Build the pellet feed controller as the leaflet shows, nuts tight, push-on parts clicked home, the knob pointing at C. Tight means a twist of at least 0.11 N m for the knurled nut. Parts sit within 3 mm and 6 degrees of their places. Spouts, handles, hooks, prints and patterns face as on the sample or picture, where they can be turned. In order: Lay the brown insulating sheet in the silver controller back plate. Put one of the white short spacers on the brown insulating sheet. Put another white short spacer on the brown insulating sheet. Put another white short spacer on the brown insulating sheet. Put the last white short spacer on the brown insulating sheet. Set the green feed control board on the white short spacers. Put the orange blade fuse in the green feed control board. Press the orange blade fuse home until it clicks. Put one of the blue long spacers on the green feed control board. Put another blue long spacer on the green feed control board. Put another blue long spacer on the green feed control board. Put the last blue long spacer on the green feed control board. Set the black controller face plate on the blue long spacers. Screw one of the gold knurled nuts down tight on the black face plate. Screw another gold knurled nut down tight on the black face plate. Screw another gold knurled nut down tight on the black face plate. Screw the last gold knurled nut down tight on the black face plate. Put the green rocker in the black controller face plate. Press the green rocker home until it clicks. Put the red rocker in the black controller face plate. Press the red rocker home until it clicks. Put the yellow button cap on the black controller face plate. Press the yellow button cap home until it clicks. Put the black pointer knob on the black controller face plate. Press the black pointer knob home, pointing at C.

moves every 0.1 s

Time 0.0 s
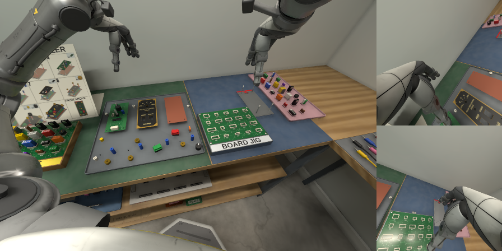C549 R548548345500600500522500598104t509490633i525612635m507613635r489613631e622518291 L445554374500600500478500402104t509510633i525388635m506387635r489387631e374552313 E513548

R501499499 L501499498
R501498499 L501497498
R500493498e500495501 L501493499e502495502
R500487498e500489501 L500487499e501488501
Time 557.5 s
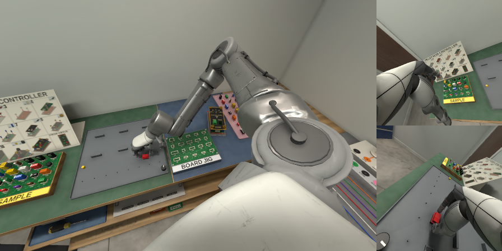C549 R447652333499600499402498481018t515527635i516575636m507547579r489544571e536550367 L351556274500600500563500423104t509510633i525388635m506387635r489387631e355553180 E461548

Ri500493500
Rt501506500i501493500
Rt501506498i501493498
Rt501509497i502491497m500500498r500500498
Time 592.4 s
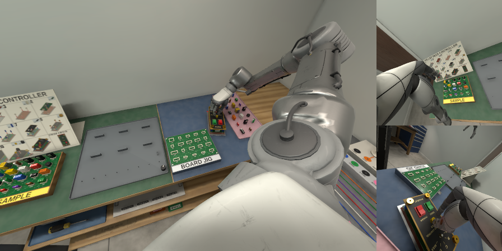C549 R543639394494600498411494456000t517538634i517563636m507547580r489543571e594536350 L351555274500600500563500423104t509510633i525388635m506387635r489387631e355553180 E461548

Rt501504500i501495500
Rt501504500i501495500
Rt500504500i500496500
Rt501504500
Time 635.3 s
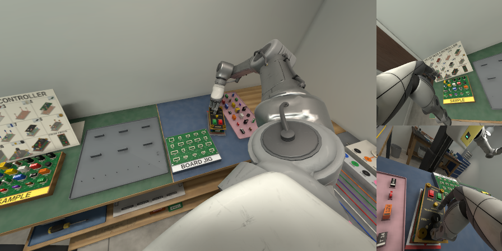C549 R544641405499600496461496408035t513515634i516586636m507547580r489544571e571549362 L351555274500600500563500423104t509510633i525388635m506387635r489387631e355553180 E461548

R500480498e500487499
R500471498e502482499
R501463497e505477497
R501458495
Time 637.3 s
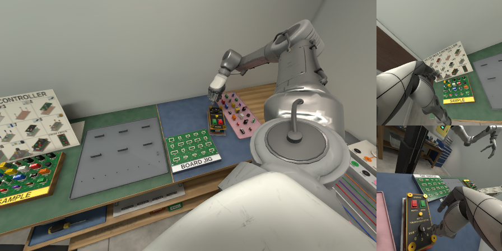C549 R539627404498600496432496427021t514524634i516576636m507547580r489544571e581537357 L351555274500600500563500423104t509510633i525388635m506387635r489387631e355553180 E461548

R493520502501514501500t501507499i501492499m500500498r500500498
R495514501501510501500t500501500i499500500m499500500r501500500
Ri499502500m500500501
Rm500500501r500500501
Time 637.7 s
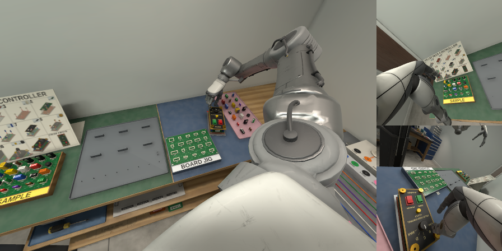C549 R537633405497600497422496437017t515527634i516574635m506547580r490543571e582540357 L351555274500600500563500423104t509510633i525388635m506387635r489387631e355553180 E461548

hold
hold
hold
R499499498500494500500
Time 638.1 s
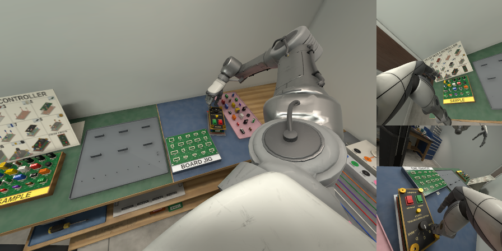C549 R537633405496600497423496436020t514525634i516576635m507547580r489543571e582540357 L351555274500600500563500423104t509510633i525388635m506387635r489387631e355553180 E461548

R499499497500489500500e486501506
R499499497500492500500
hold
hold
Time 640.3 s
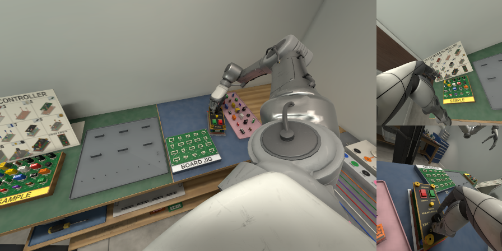C549 R544642405497600497429496429014t515530634i517573635m507547580r489544571e579546359 L351555274500600500563500423104t509510633i525388635m506387635r489387631e355553180 E461548

Rt501504500i500497500
Rt500499500i500497500
Ri500497500
Ri500497500
Ri500497500
Ri500497500
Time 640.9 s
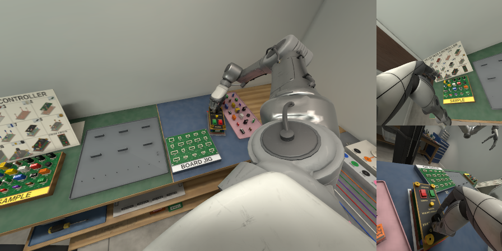C549 R544642405497600497429496429011t515530634i517568635m507547580r489544571e579546359 L351555274500600500563500423104t509510633i525388635m506387635r489387631e355553180 E461548

Ri500496500
Rt500504499i500498499m500500499
Rt501509498i501493498m500500497r500500498
Rt501514497i502488496m500500496r500500497
Rt501513497r500500497
Rt501513497i502487496m500500497r500500497
Rt501513497m500500497r500500497
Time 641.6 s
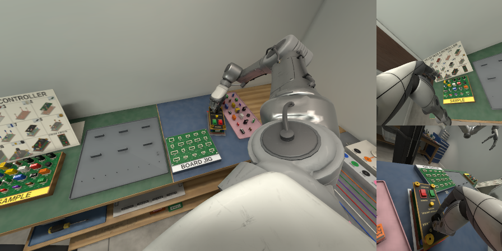C549 R544642405497600497429496429008t516533634i517567635m507547576r489544568e579546359 L351555274500600500563500423104t509510633i525388635m506387635r489387631e355553180 E461548

Rt501513497m500500497r500500497
Rt501513496i502487496m500500497r500500497
R500499499500502500500t501513496m500500497r500501497
R500499499500505500500t501513496m500500497r500501497
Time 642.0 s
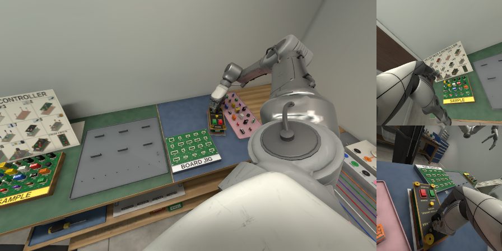C549 R544642405497600497429496430008t516533634i517567635m507548573r489544564e580546359 L351555274500600500563500423104t509510633i525388635m506387635r489387631e355553180 E461548

R500498498500508500500t501512497m500500497r500501497
R500498498501509500500t501512497m500500497r500501498
R500498498501508500500t501513497m500501497r500501498
Rt501513496r500502499
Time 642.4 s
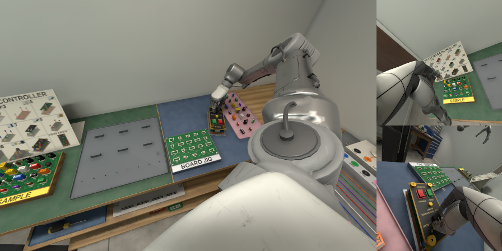C549 R544642405498600498421497439008t516533634i517566635m507548569r489545561e583544357 L351555274500600500563500423104t509510633i525388635m506387635r489387631e355553180 E461548

R500499499t501513496
Rt501513496
Rt501513496
Rt500507498i500494498
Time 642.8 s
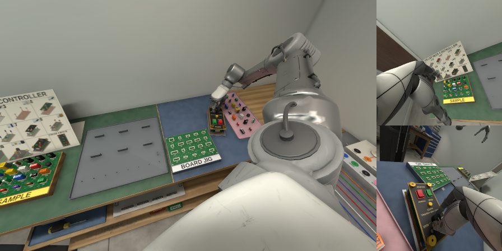C549 R544642405497600498420497440008t516533634i517566635m507549568r489547560e583544357 L351555274500600500563500423104t509510633i525388635m506387635r489387631e355553180 E461548

Rt500501500i500499500
Rt500499500i500501500
hold
Rt500499500i500501500
Rt500499500i500501500
Rt499495500i500505500m500500501
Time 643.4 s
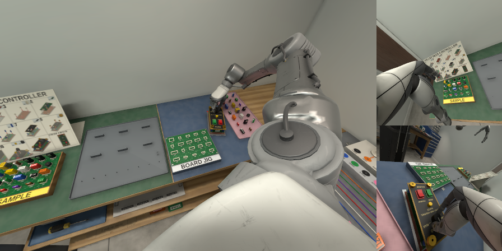C549 R544642405497600498420497440012t515530634i517569635m507549568r489547560e583544357 L351555274500600500563500423104t509510633i525388635m506387635r489387631e355553180 E461548

Rt499495500i500506500m500500502r500498505
Rm500498508
Ri499503500m500498508r500499506
Rm500499508r500499506
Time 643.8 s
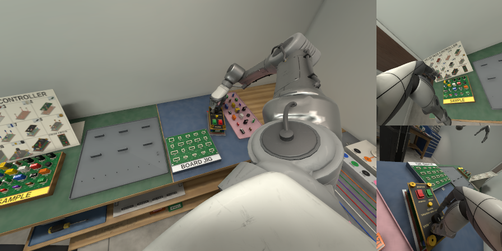C549 R544642405497600498420497440019t514526634i517575635m507546576r489545566e583544357 L351555274500600500563500423104t509510633i525388635m506387635r489387631e355553180 E461548

Rm499500505r500499505
Rr500499504
hold
R500496499m500501501
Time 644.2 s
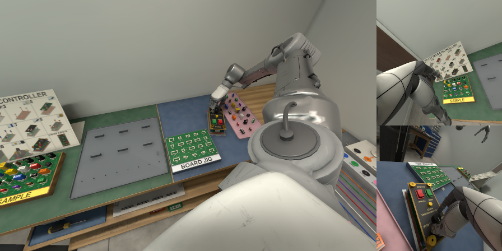C549 R544642405497600498420497440019t514526634i516576635m506546579r489544571e583544357 L351555274500600500563500423104t509510633i525388635m506387635r489387631e355553180 E461548

R500492498
R499487498500499500500
R495484499500498500500
R489484499500496500500
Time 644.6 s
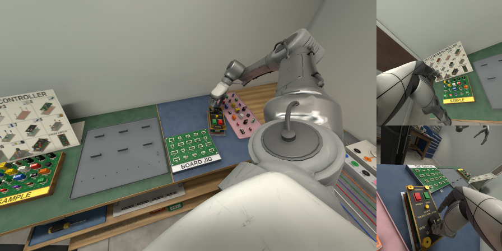C549 R542637405497600498422497438020t514526634i516576635m507547580r489544571e583542357 L351555274500600500563500423104t509510633i525388635m506387635r489387631e354553180 E461548

R483485499500493500500
R485489499500494500500
R492494499
hold
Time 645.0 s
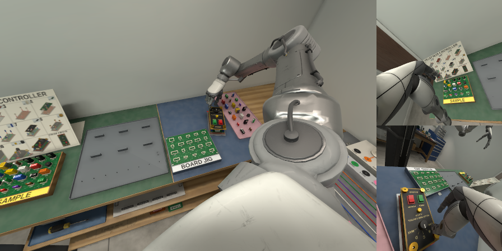C549 R538633405498600498426497433020t514526634i516576635m507547580r489544571e581540358 L351555274500600500563500423104t509510633i525388635m506387635r489387631e355553180 E461548

hold
R501499499
R500495499t499496500i500504500
R500488498t499493500i500507500
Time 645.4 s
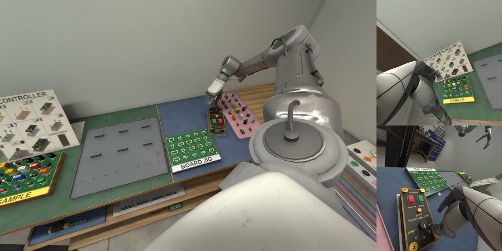C549 R537632405497600498426497433022t514524634i516578635m507547580r489544571e581540358 L351555274500600500563500423104t509510633i525388635m506387635r489387631e355553180 E461548

R500479497t499490500i500510500
R501470495t499493500i500507500
R502466493
R503466492
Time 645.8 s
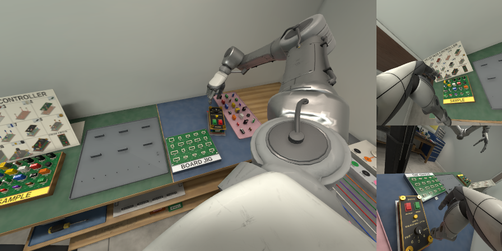C549 R538620404498600498426497433034t513516634i516586635m507547580r489544571e585533355 L351555274500600500563500423104t509510633i525388635m506387635r489387631e355553180 E461548

R502470493e504484495
R501476494e502488497
R500484495499499500500
hold
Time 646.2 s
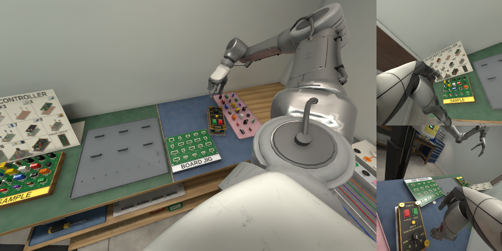C549 R538611402497600498426497433035t513516634i516586635m507547580r489544571e588528352 L351555274500600500563500423104t509510633i525388635m506387635r489387631e355553180 E461548

hold
R501499499
hold
hold
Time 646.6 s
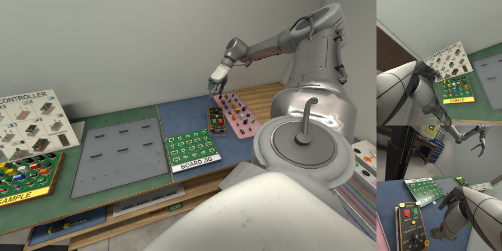C549 R539611402497600497426496433035t513516634i516586635m507547580r489544571e588528352 L351555274500600500563500423104t509510633i525388635m506387635r489387631e355553180 E461548

hold
hold
hold
hold
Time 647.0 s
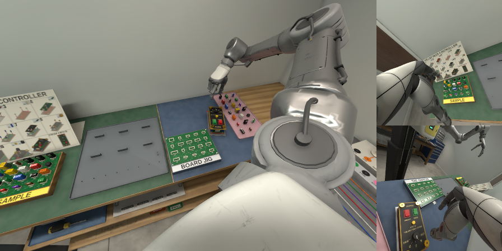C549 R539611402497600497426496433035t513516634i516586635m507547580r489544571e588528352 L351555274500600500563500423104t509510633i525388635m506387635r489387631e355553180 E461548

hold
hold
hold
hold
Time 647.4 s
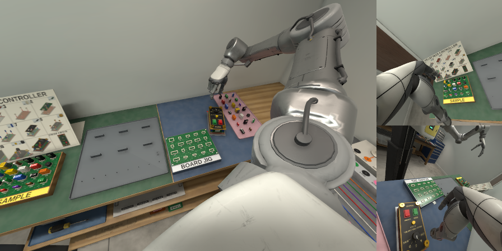C549 R539611402497600497426496433035t513516634i516586635m507547580r489544571e588528352 L351555274500600500563500423104t509510633i525388635m506387635r489387631e355553180 E461548

done
